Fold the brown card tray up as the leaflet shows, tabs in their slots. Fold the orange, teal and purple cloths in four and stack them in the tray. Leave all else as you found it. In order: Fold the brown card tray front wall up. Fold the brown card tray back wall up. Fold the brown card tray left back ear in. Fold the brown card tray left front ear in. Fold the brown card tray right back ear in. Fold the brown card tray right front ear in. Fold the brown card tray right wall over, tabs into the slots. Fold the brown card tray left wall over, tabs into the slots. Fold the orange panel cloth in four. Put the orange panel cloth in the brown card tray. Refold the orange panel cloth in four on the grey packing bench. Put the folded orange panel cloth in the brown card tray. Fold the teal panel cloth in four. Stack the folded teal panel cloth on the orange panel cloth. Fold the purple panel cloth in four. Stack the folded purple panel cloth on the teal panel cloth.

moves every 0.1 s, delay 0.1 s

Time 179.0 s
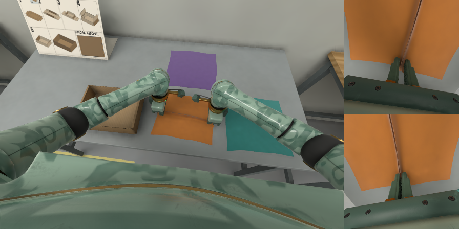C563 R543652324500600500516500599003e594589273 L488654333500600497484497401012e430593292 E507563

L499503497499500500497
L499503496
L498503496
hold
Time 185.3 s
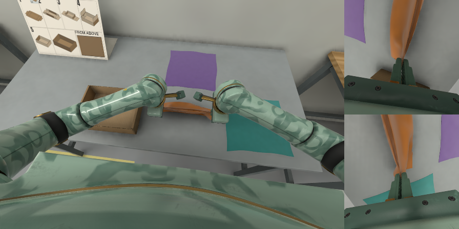C563 R544635325503595532510468594003e602586269 L488637329503595531490531405004e419592288 E507563

R498511487508500500500 L499511487509500499500
R498510487507500499500 L499511488508500499500
R499510488507500499500 L499510488507500499500
R499510489507500499500 L499510489506500499500
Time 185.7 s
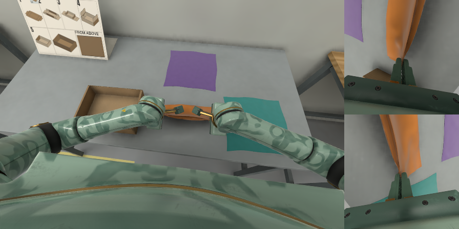C563 R543640320504591542509457590003e604590262 L487642323505590543491543410004e415596282 E507563

R499510488507500499500 L499510489506500499500
R499509489507500499500 L498510489507500500500
R498509489507500500500 L498509489507500500500
R499508490507500500500 L499508490507500499500
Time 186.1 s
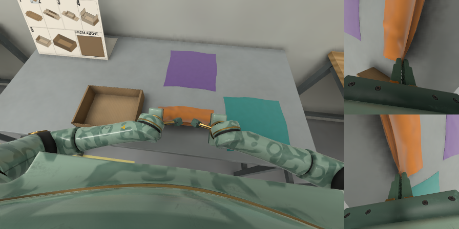C563 R543644315505585552509448585003e605592256 L487646318505586552491552415004e413597277 E507563

R499508491507500499500 L499508491507500499500
R499508491507500499500 L499508491507500499500
R499507491507500499500 L499508491507500499500
R499506491506500500500 L499506492506500499500
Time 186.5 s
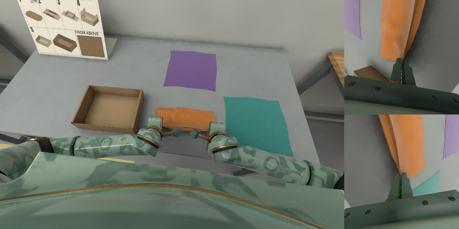C563 R542648311506580560508439579003e605594251 L486650314506580560492561421004e412599272 E507563

R500504495504500500500 L499503495504500500500
R500501498
L500500500
hold
hold
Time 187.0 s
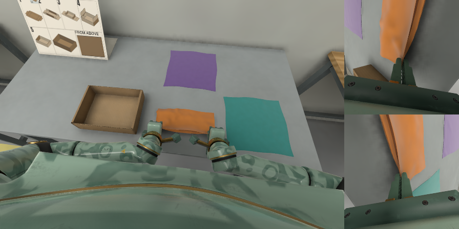C563 R542649309506577564508436576003e605595248 L486651313506576564492564424004e411600270 E507563

R500497497 L500498497499500500500
R499495494499500500500 L499495494
R499496492498500500500 L499495492499500500500
R499497492 L499497492498500500500
